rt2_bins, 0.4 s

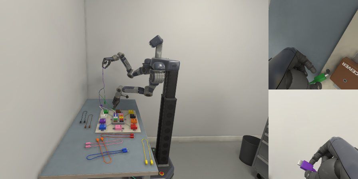R 551 -217 1285, 44 25 -86, 81 30 50, 6, tips 16 31 125, 16 59 126, 6 44 65, -10 42 58, -21 41 53. L 434 -154 842, 44 31 -84, 16 89 42, 11, tips 15 -28 125, 15 -66 125, 6 -44 74, -10 -40 66, -22 -39 60. Base. Camera 397 1345 1485, -11 -96 -27, -99 10 5

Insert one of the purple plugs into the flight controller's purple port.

0 128 128 128 128 128 128 255 128 128 128 128 128 128 128 128 128 128 128 128 128 128 128 133 131 118 129 127 128 224 128 128 128 128 128 128 128 128 128 128 128 128 128 128 128 128 128 128
